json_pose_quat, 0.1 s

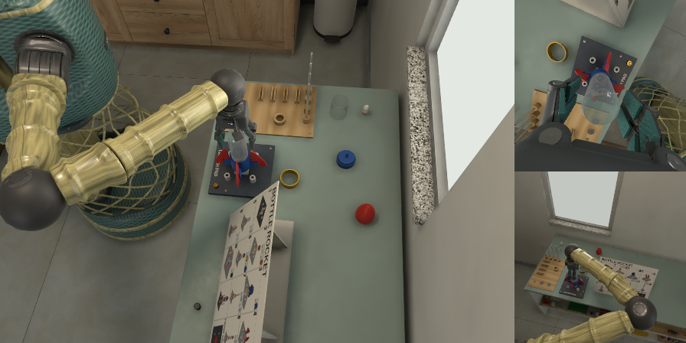R 562 -426 187, 0 1 -100, -98 21 1, 72. Base. Camera 577 -1101 1236, 2 47 -88, 99 -16 -6
{"arm": {"position": [0.562, -0.426, 0.187], "rotation": [0.003, -0.627, 0.779, 0.006], "gripper": 0.072}, "base": [0.000, 0.000, 0.000]}

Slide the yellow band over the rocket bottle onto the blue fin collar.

{"arm": {"position": [0.562, -0.426, 0.192]}}
